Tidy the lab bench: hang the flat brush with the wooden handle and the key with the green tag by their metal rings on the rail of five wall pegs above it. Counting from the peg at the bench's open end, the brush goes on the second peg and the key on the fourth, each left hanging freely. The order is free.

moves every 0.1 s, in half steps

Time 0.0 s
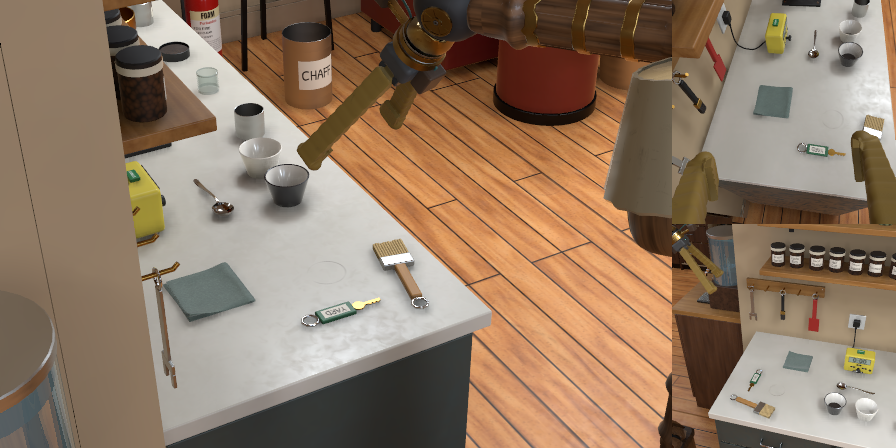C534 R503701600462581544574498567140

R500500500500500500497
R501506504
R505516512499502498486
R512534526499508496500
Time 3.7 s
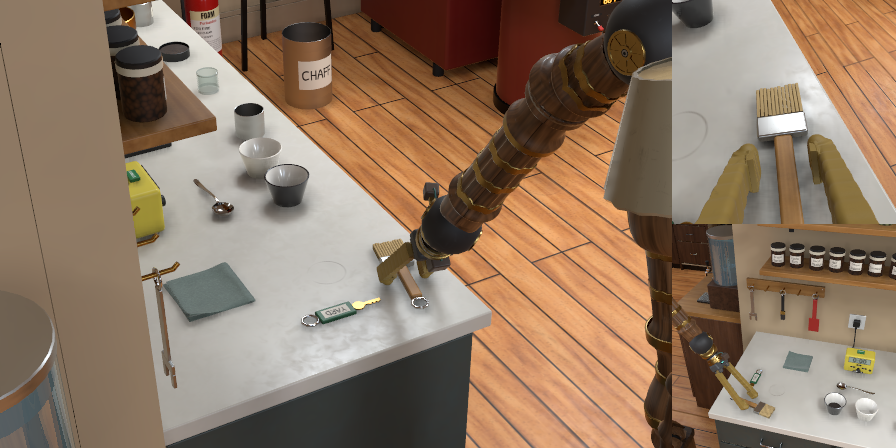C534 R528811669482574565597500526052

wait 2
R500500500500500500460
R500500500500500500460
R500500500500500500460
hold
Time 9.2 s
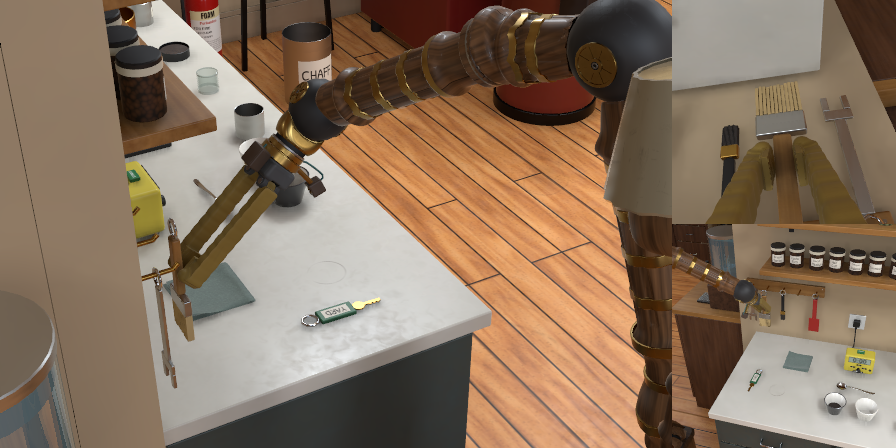C534 R437760601434567466546500411020

R469506478
R468506482
R467506483
R469506484
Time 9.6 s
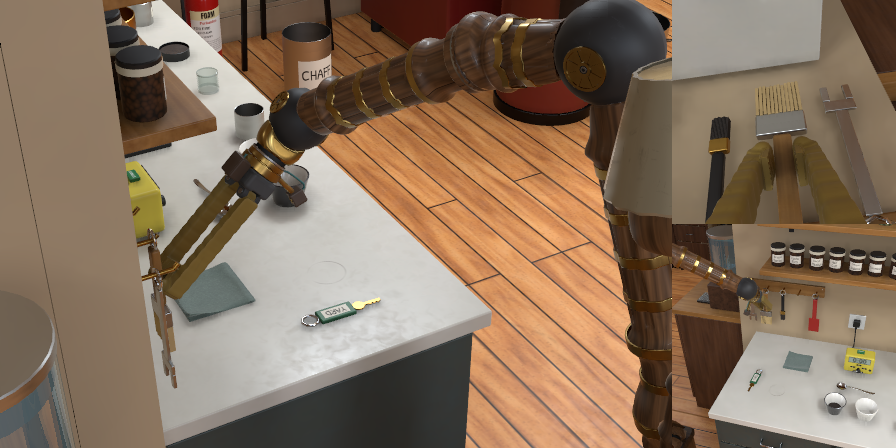C534 R429761595435567466546500411020

R474508487
R482510489
R491508494
hold
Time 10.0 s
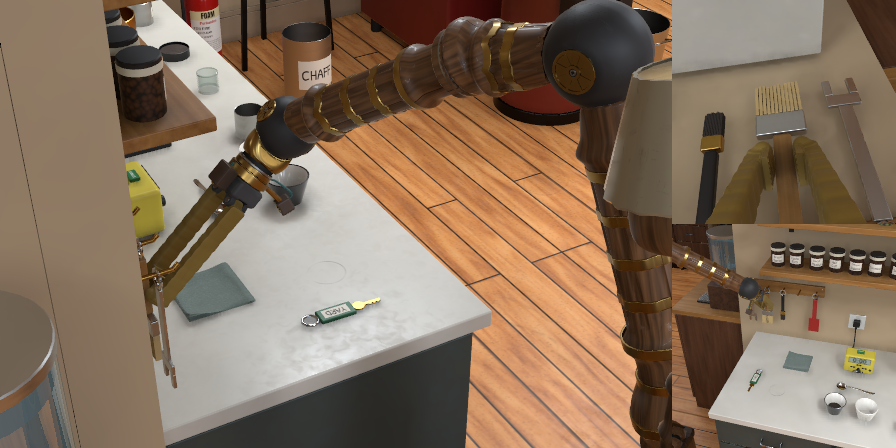C534 R425763593434567466546500411020

hold
hold
R500498500500500500531
hold
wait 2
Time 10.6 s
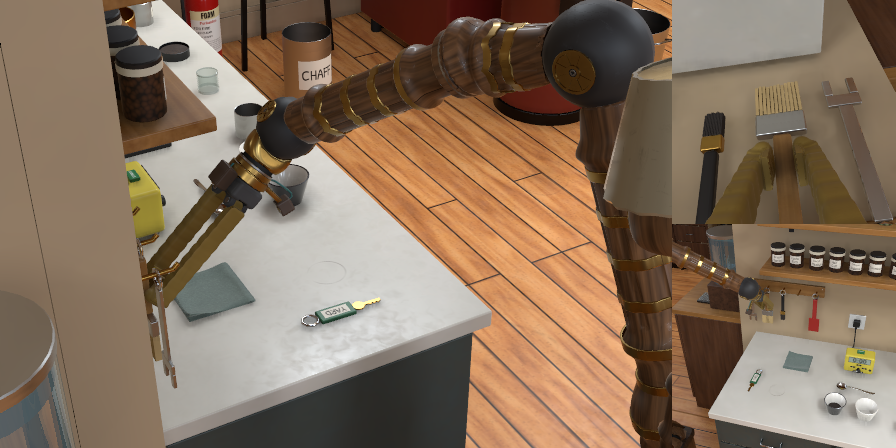C534 R425763593434567466546500411021

hold
hold
hold
hold
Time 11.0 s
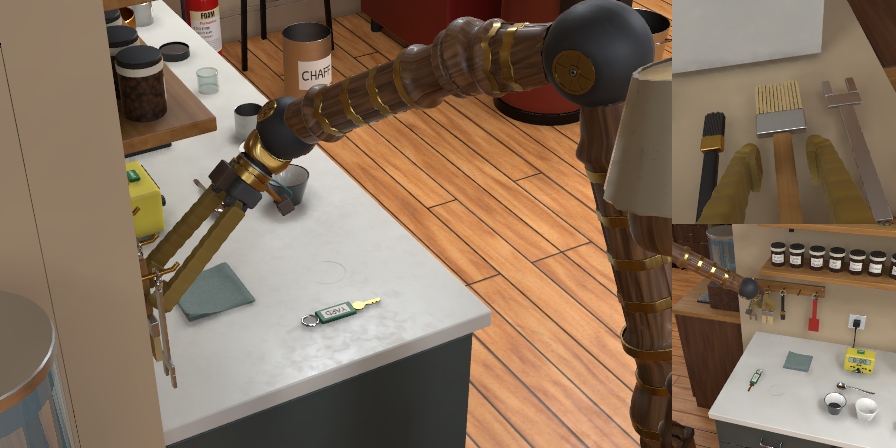C534 R425763593434567466546500411051

hold
hold
R513500507
R527500515
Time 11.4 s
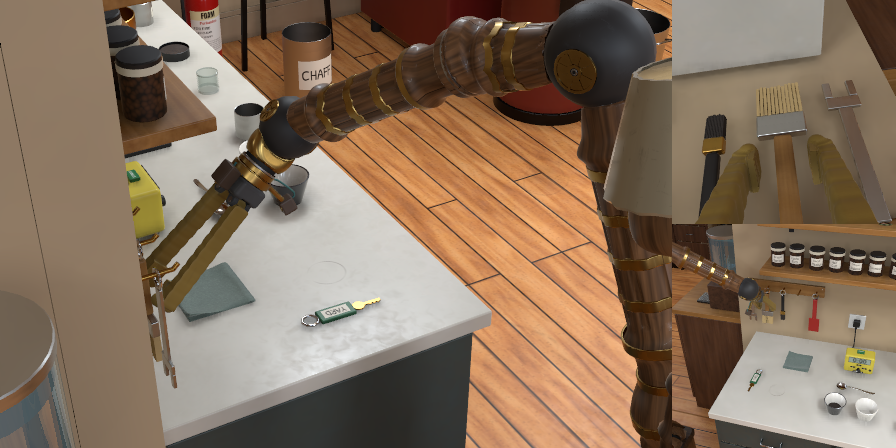C534 R426763594434567466546500411051

R547500526498510501500
R563502536493524504500
R568502542485546511500
R563504543480566514500
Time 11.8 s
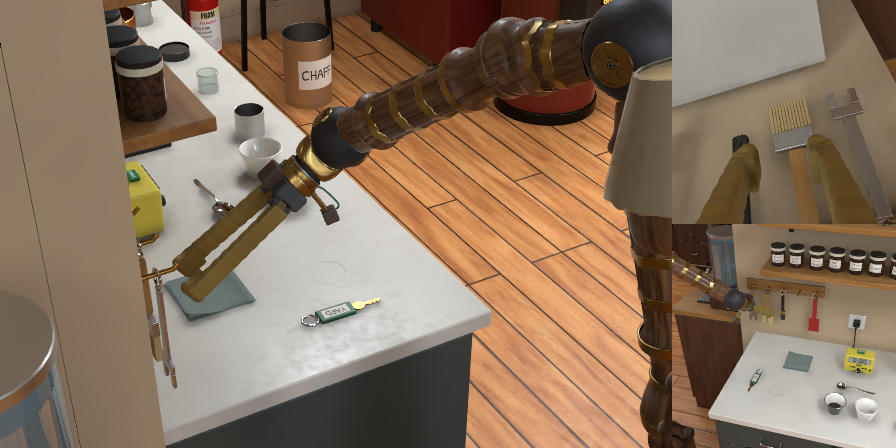C534 R440764602423560478523494403051

R557508543481572512500
R551510542483572508500
R548512537483568504500
R547512535483564502500
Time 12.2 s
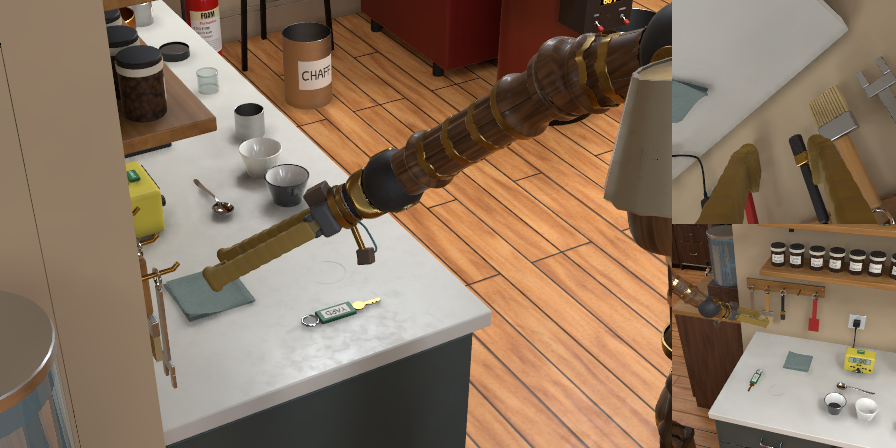C534 R451766611417554512473479406051

R545512534482560499500
R544512532480554497500
R538514530480550497500
R536512530481548495500
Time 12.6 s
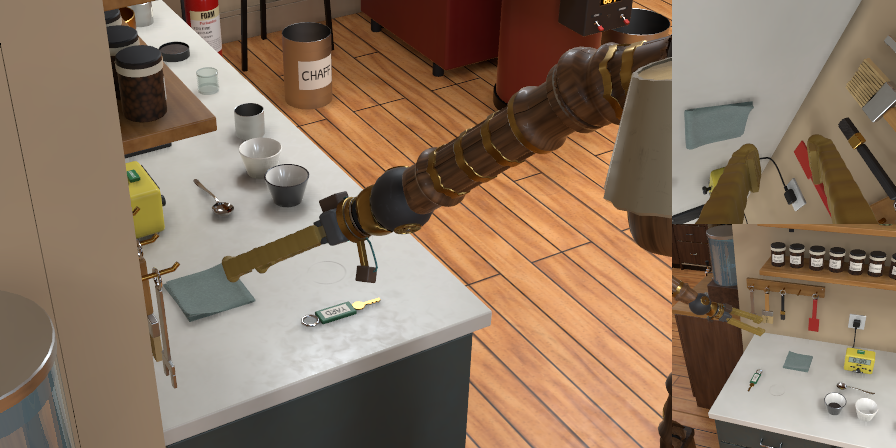C534 R461769618426558535439467428051

R538514528477550494500
R542516531470552495500
R541518533468552496500
R534514527470542497500
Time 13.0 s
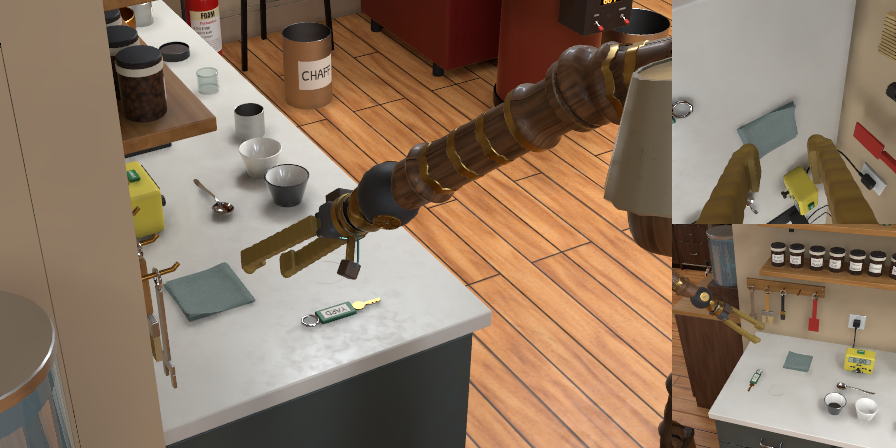C534 R469773625443569545418456463051

R526510521474532498500
R524510518476528498500
R522510518476528498500
R526512521471532499500
